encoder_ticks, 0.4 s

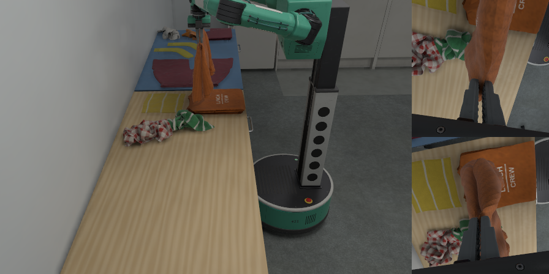R joints 94 40 -79 105 96 -102 -24, 561 -174 1262, 0 1 -100, -100 0 0, 3. L joints 112 26 -102 100 -72 84 -19, 562 63 1262, 0 0 -100, -100 0 0, 6. Torso joints 808. Base. Camera 473 1860 1896, 3 -82 -57, -100 -2 -3
3115,2507,1150,3243,3142,891,1772,3,3318,2344,887,3181,1234,3008,1827,6,808,0,0,2048

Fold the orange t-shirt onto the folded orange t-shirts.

3115,2504,1150,3242,3142,891,1773,0,3318,2346,887,3181,1234,3008,1826,7,808,-13,-62,2048
